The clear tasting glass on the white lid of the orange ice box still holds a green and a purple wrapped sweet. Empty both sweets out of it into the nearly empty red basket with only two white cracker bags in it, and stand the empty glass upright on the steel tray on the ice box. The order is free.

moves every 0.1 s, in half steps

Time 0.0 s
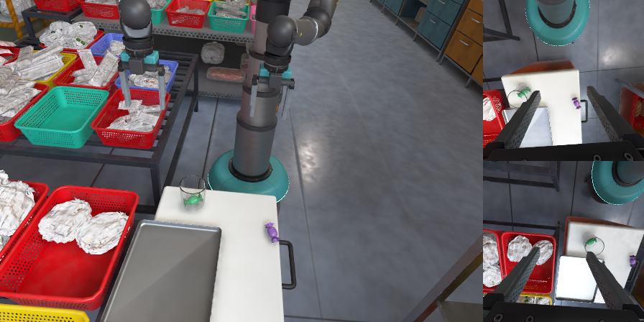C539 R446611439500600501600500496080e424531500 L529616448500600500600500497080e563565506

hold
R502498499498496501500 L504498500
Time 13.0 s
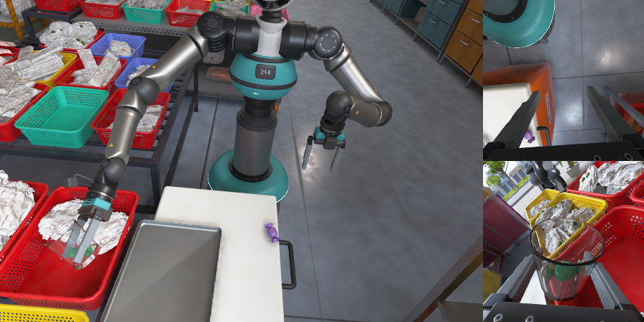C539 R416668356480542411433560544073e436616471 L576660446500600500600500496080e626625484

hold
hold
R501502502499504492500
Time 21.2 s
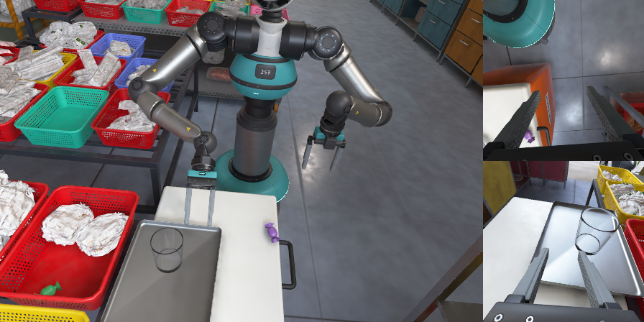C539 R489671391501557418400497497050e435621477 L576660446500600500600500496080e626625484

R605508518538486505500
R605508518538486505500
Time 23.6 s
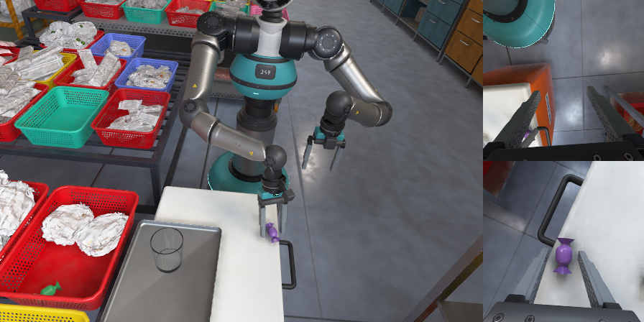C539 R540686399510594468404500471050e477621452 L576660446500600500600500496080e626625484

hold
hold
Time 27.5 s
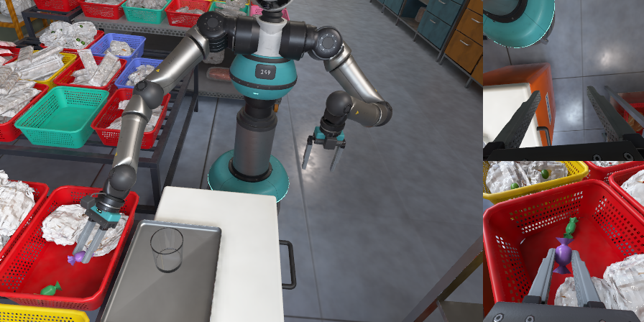C539 R410690372460571441417500555026e441617467 L576660446500600500600500496080e626625484

hold
hold
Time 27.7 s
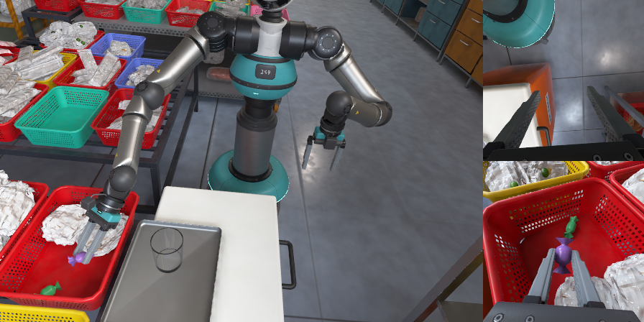C539 R411690372460571441417499555026e441617467 L576660446500600500600500496080e626625484

hold
R500498500500500500515
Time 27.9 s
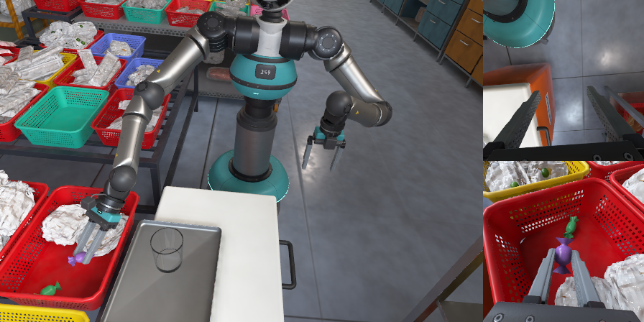C539 R411690372461571441417500555028e441617467 L576660446500600500600500496080e626625484

hold
R500500500
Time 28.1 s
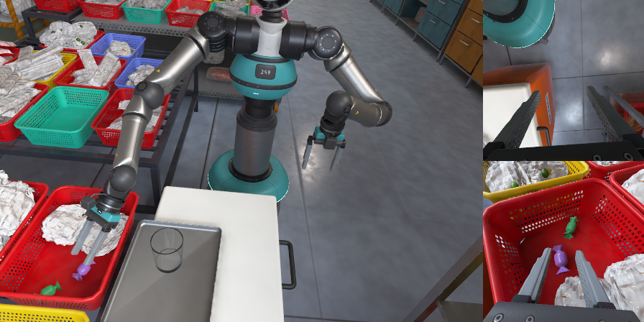C539 R411690372461571441417499555041e441617467 L576660446500600500600500496080e626625484

hold
hold
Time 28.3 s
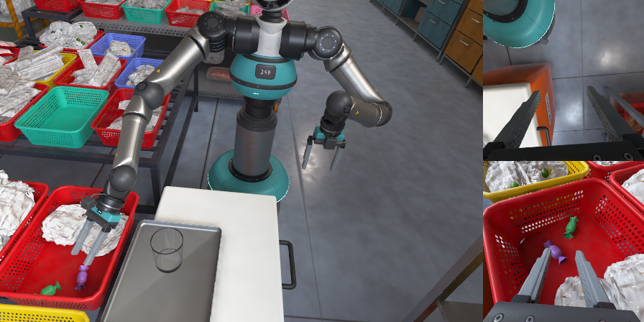C539 R411690372460571441417500555041e441617467 L576660446500600500600500496080e626625484

R503494503
R505486507
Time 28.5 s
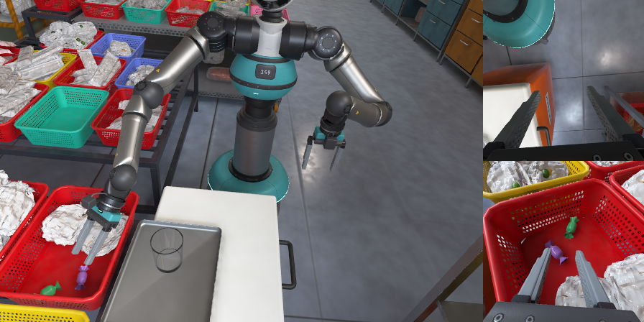C539 R411689372461571441417500555041e440617468 L576660446500600500600500496080e626625484

R508468516
R515448522
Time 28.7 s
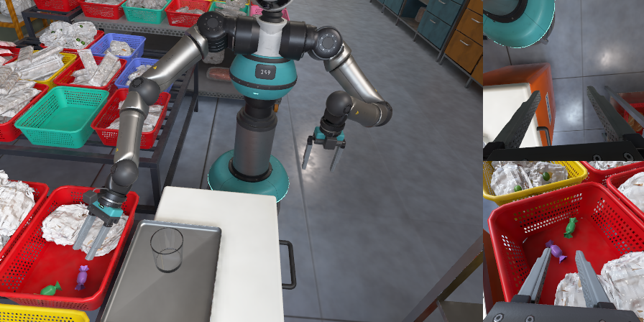C539 R412685374460571441417499555041e437616470 L576660446500600500600500496080e626625484

R517430528
R518420532
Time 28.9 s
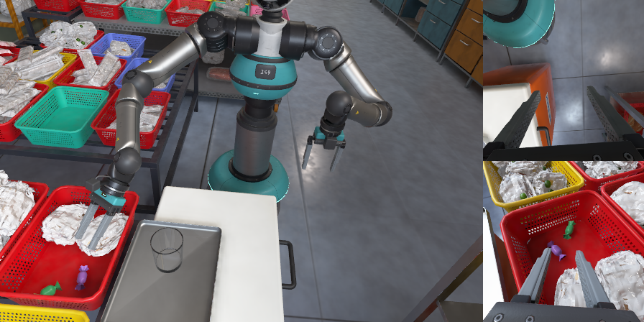C539 R414677377460571441417499555041e431613474 L576660446500600500600500496080e626625484

R518416530
R518416525
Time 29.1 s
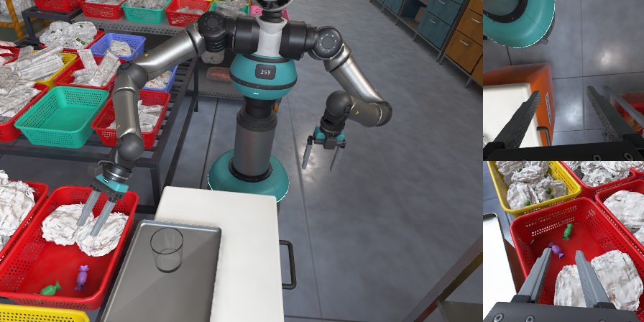C539 R416667381460570441417499555041e426608478 L576660446500600500600500496080e626625484

R514434520
R509458514
